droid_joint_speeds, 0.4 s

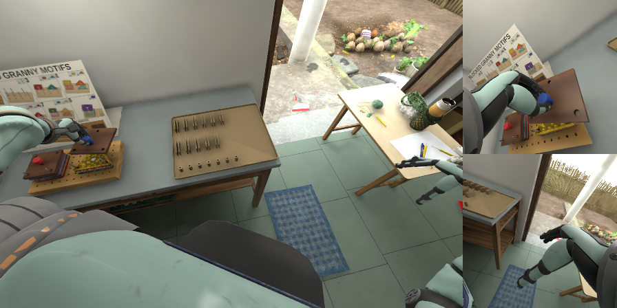R joints 20 22 32 108 110 -138 42, 421 -337 175, -15 40 -90, 94 34 0, 81, tips 13 -10 103, 18 89 104, 3 90 105. L joints -43 58 42 121 69 -76 73, 255 588 172, 7 -5 -100, -67 -74 -1, 16, tips 13 -26 104, 18 -56 105, 3 -54 105. Torso joints 284. Base. Head 20 54. Camera 102 26 617, 48 20 -85, 34 -94 -3

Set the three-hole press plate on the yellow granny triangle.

[0.00, 0.00, 0.00, 0.00, 0.00, 0.00, 0.00, 0.00, 0.000, 0.000, 0.000, 0.000, 0.000, 0.000, 0.000, 0.000, 0.000, 0.04, -0.11, -0.05, -0.24, -0.19, -0.07, 0.29, 0.98, 0.000, 0.000, 0.000, 0.000, 0.000, 0.000, 0.000, 0.000, 0.000, 0.000, 0.000, 0.000, 0.000, 0.00, 0.00]
